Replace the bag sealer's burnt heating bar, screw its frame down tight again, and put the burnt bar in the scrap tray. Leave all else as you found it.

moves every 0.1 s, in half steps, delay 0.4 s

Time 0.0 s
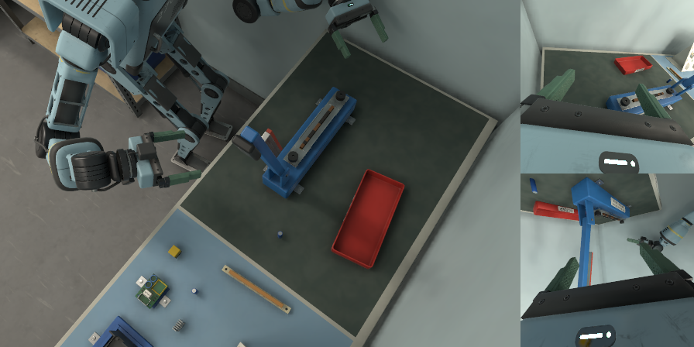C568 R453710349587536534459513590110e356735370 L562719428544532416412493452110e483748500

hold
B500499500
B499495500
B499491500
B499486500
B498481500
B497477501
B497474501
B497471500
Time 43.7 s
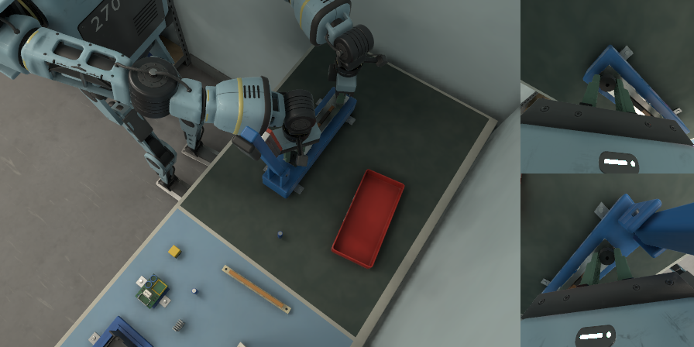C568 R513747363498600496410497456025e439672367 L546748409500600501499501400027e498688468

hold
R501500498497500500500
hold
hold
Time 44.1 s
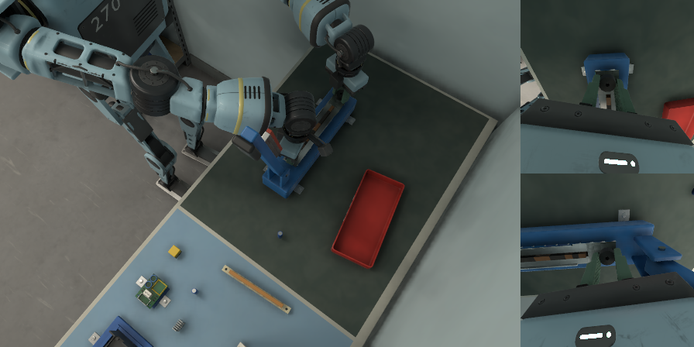C568 R513747363497600498459497409025e440672368 L546748409500600501562501422027e497690467

R501500498497506500512 L503500500498506499510
R501500498497518500500 L503500500500516500500
R501500498496554499500 L502502501500552500500e500500500
R499500502494590498500 L500502500500590500500
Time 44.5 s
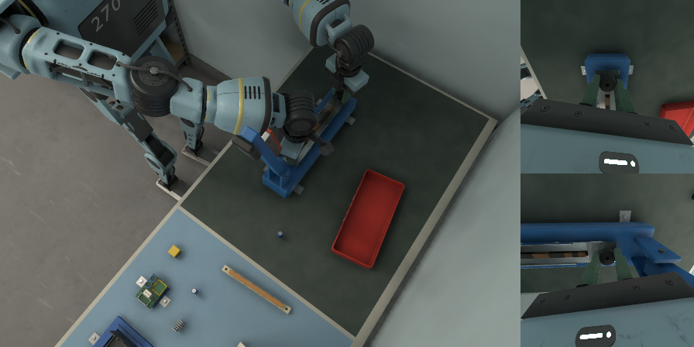C568 R513747363497600498461497408025e440672368 L546748409500600501564501423027e497690467

R500500500495606496500 L500500500500606500500
R500500500497610495500 L500498500500610500500
R502500501497610495500 L500500500500610500500
R501498498497610495500 L501500498498610499500
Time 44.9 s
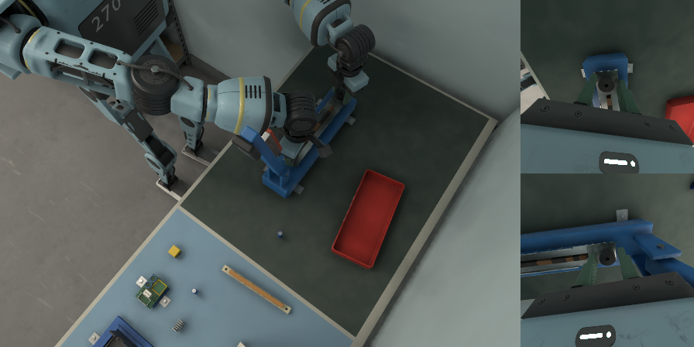C568 R513747363497600497444496417037e440672369 L547748409500600501548501413037e497689467

R499500502497608495500 L500500500500608500500
R498500499497608495500 L499500502500608500500
R501500498497610495500 L498498499500610500500
R501498498497610495500 L500498500500610500500e503496503
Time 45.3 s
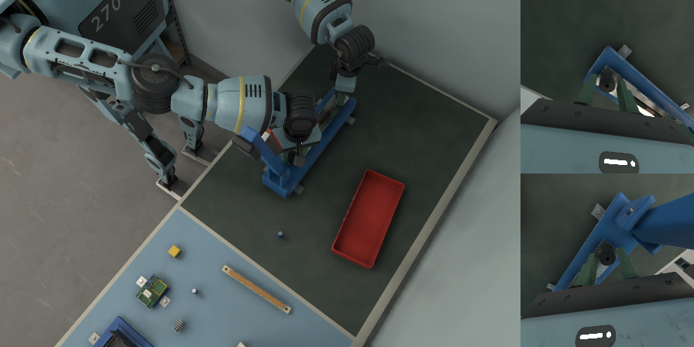C568 R513746363497600496400496494037e440672370 L547748409500600500460500408037e499687469

R500500503497610495500 L502500501500610500500
R500500500495610496500 L500500500500610500500
R500500500495610496500 L501498498501608498500
R500500500497610495500 L500498500498608499500
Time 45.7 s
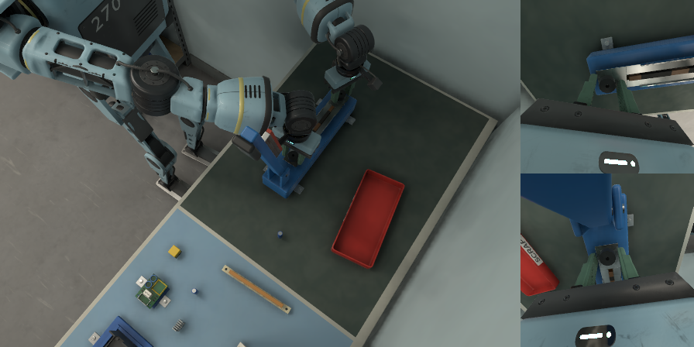C568 R513746363497600496428500569037e440672369 L547748409500600500405500467037e500685470

R500500500497608495500 L500500500500610500500
R501498498497608495500 L500500500500610500500
R500500500497610495500 L501500498500610500500
R500500500497604495500 L502500501501602498500
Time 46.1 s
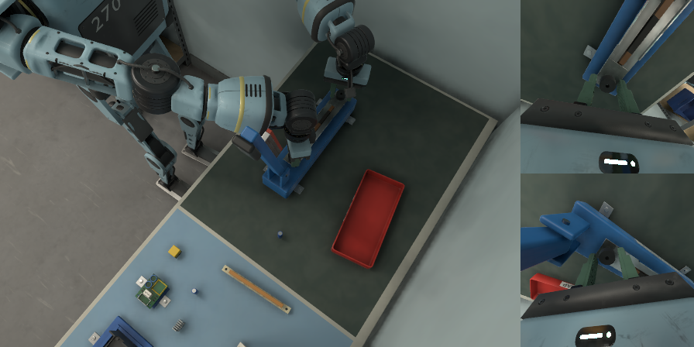C568 R513746363496600496492504600037e440672370 L547748409500600500407500538037e501684470

R500500500497564497500 L500500500501564498500
R500498500498522499500 L500500500500522500500
hold
L500498500500500500500
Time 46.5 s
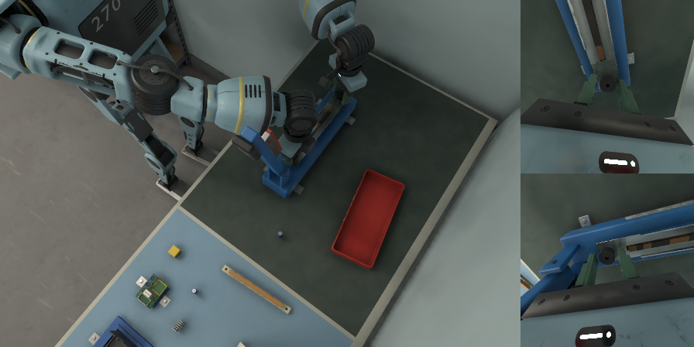C568 R513747363497600496574505567037e440672368 L547748409500600500474500597037e502681471

R500500500
R500500500500498500463 L500500500500500500463
R500500500500496500500 L500500500500494500500
R500500500502484501500 L500500500500484500500
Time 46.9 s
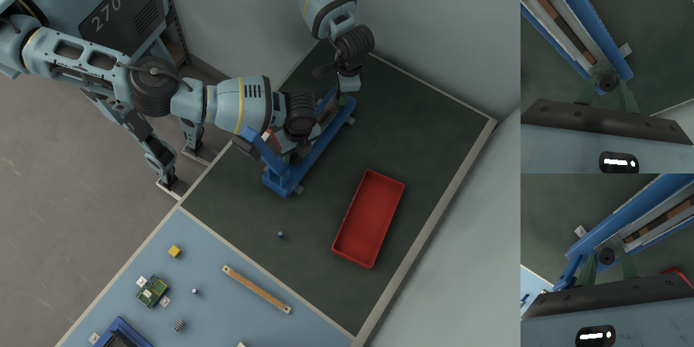C568 R513746363497600496586505551037e440672368 L547748409500600500493500600037e502681471

R500500500502448504500 L498500499499448502500e496510499
R500500500502412504500 L498500499499410502500
R500500500502394504500 L498500499500394500500
R500500500503390505500 L500500497500390500500
